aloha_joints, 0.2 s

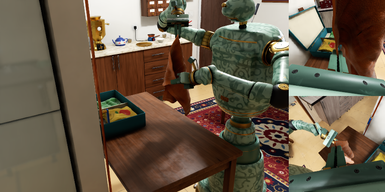R joints 121 54 -70 123 130 -80 46, 402 -97 1310, 43 63 -65, 83 -56 1, 4. L joints 76 41 -74 115 90 -34 -18, 474 -25 1101, 26 -90 -36, -93 -13 -35, 3. Torso joints 342. Base. Camera 1131 953 1520, -41 -83 -38, -88 46 -5
[1.326, 0.709, -1.292, 2.014, 1.573, -0.599, -0.313, 0.02, 2.117, 0.943, -1.218, 2.155, 2.265, -1.390, 0.808, 0.03, 0.342, 0.000, 0.000, 0.000]

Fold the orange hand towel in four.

[1.381, 0.741, -1.295, 2.028, 1.606, -0.665, -0.276, 0.00, 2.093, 0.933, -1.217, 2.130, 2.263, -1.404, 0.736, 0.00, 0.343, 0.000, 0.000, 0.000]
